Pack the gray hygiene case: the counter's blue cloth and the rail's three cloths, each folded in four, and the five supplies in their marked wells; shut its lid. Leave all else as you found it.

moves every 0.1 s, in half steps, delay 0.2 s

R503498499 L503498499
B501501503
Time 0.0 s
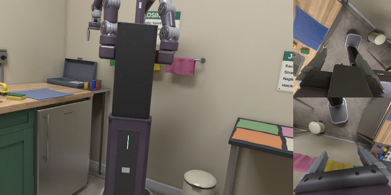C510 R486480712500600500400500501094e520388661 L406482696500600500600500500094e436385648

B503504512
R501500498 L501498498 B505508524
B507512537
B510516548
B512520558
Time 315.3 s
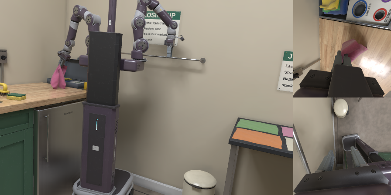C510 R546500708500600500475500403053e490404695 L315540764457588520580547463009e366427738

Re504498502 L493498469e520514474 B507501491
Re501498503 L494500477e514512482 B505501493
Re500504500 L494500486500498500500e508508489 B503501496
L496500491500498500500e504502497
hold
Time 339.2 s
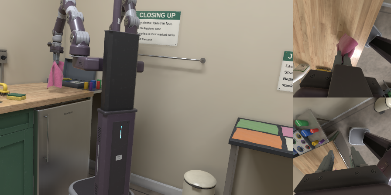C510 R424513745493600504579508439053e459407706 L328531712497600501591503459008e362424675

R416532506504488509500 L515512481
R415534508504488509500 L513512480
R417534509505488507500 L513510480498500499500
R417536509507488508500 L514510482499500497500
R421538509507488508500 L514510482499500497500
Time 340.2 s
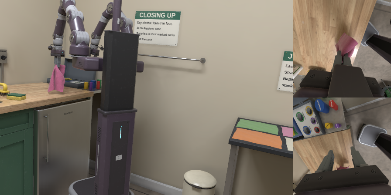C510 R385530750482598509588520456053e432420719 L334537705500600500591500459008e361424674

hold
hold
hold
hold
hold
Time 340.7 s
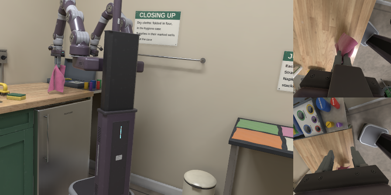C510 R385530750481598509587521456053e432420719 L334537705500600500591500459008e361424674

L504496497
hold
hold
hold
hold
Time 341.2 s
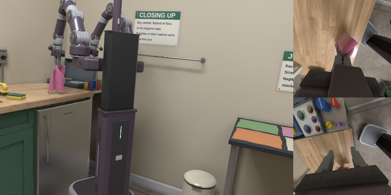C510 R385530750481598509587521456053e432420719 L334537704500600500591500459008e362424674

hold
hold
hold
hold
hold
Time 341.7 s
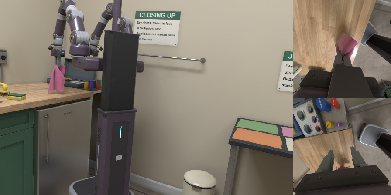C510 R385530750481598509587521456053e432420719 L334537704500600500591500459008e362424674

hold
hold
hold
hold
hold
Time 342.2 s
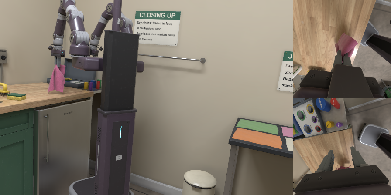C510 R385530750481598509587521456053e432420719 L334537704500600500591500459008e362424674

L503504506
L506510514
L510518523
L512522529
L513524536
L513524536
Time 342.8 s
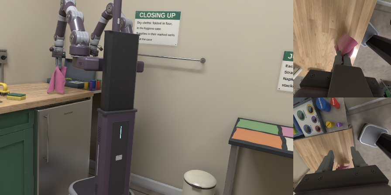C510 R385530750481598509587521456053e432420719 L335541709500600500591500459008e361427678

L513524536
L511522535
L511522535
L510522537
L510524537
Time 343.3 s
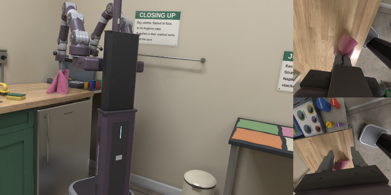C510 R385530750481598509587521456053e433420719 L338547719500600500591500459008e361434685

L509524534
L509524534
L508526533
L508528533
L506530532
